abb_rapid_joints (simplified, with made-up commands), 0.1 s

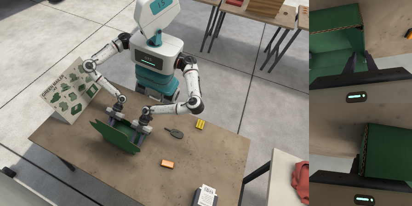R joints 80 22 -124 103 9 -74 120, 565 -93 33, 83 -1 -56, 1 100 1, 10. L joints 89 32 -119 107 30 -63 101, 570 139 62, 68 1 -73, 1 100 1, 35. Torso joints 364. Base. Camera 981 451 1220, -55 -25 -80, -47 88 4
T_ROB_R: MoveAbsJ [79.7,21.5,-123.7,103.4,9.0,-73.5,119.6], v10, fine, tool0;
T_ROB_R: g_MoveTo 9.7;
T_ROB_L: MoveAbsJ [88.7,32.2,-118.9,107.4,30.4,-62.7,101.1], v10, fine, tool0;
T_ROB_L: g_MoveTo 34.5;
Set_torso [364.3];
Set_base [0.0,0.0,0.0];

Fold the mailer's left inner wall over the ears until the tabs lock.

T_ROB_R: MoveAbsJ [78.6,21.3,-124.7,102.4,5.2,-74.4,121.3], v60, fine, tool0;
T_ROB_R: g_MoveTo 8.2;
T_ROB_L: MoveAbsJ [84.7,32.6,-120.9,108.3,17.3,-64.6,108.5], v200, fine, tool0;
T_ROB_L: g_MoveTo 27.2;
Set_torso [360.3];
Set_base [0.1,-0.1,0.0];
